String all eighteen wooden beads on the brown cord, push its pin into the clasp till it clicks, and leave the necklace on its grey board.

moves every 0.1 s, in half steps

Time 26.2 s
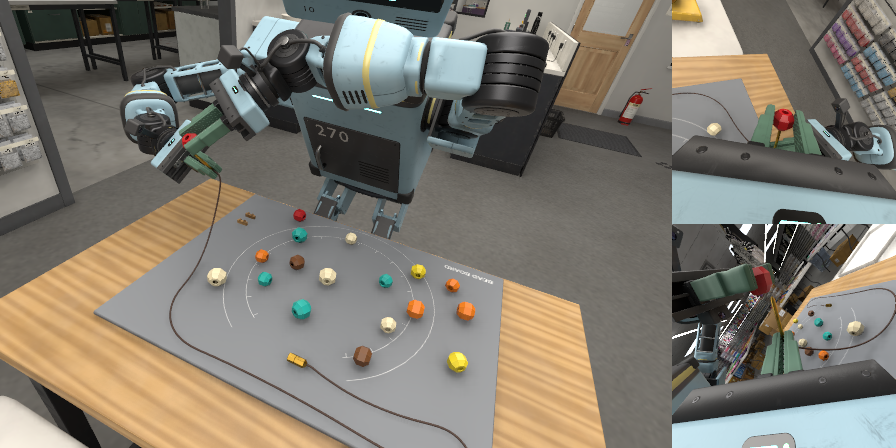C534 R454584401575500433449564443004e385582509 L444566393424559474451475584026e559526384

L481512494
L493508498
hold
L500502500
hold
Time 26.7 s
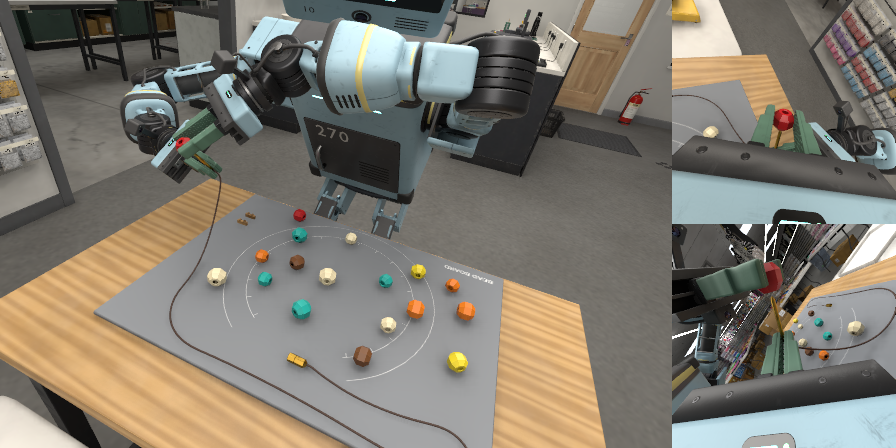C534 R454584401575500433449564443004e385582509 L442568392424559474451475584026e557527384

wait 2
L501502502
L502506506
L505510509
L508514510
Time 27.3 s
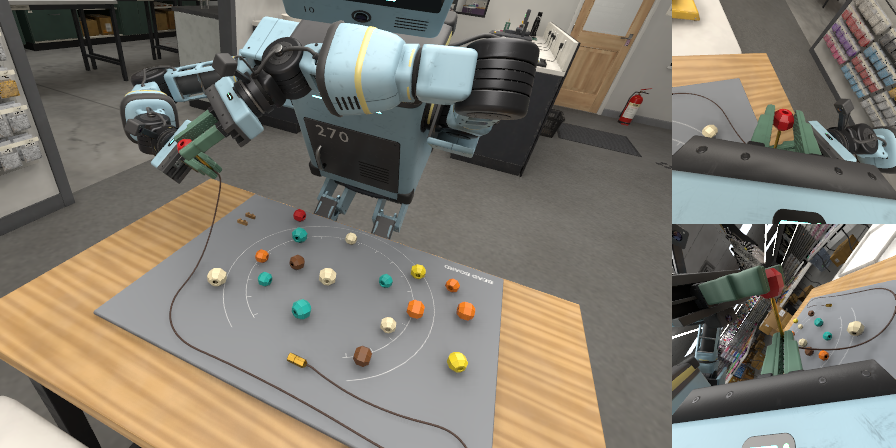C534 R454584401575500433449564443004e385582509 L443569393424559474451475584026e557528383

L511520513
L514522514
L510518511
L507510506500500500513
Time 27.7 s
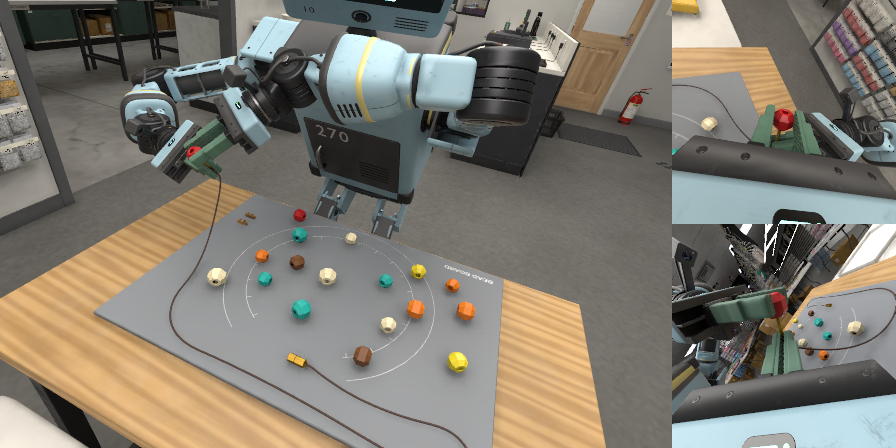C534 R454584401575500433449564443004e385582509 L445573396424559474451475584026e558530382

L503506503
L500502500
hold
L500498500500500500461
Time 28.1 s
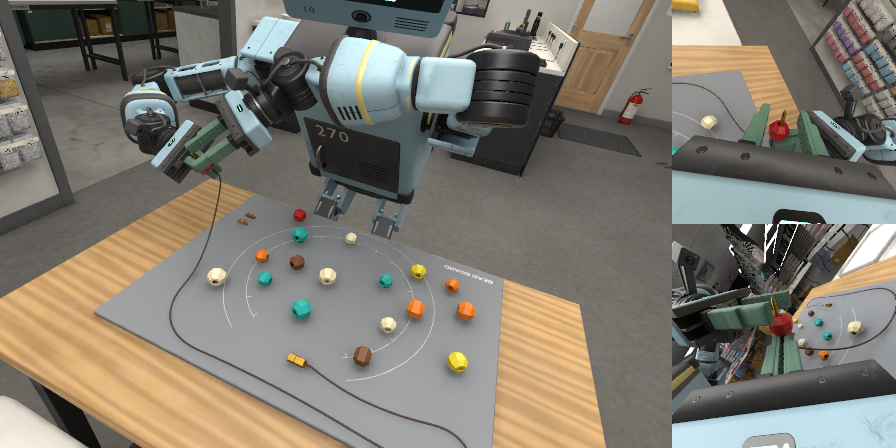C534 R454584401575500433449564443004e385582509 L446574396424559474451475584039e558530382

hold
L500500500
hold
hold
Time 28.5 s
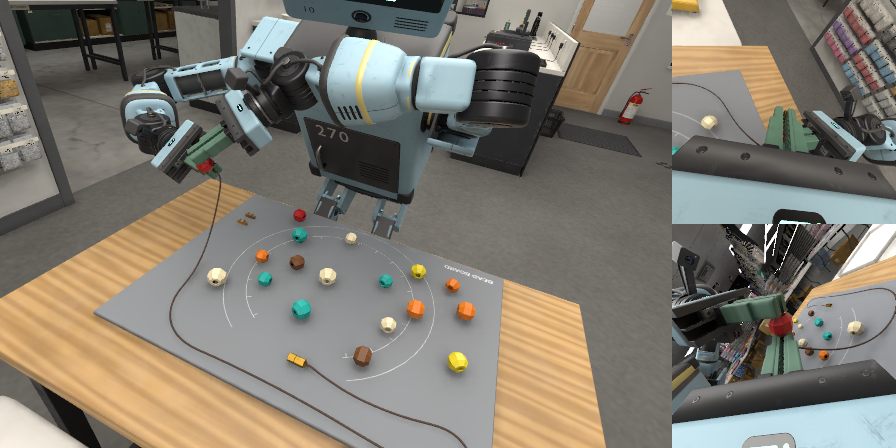C534 R454584401575500433449564443004e385582509 L446574396424559474451475584004e558530382

hold
R500500500500500500540
R500500500500500500540
R500500500500500500540
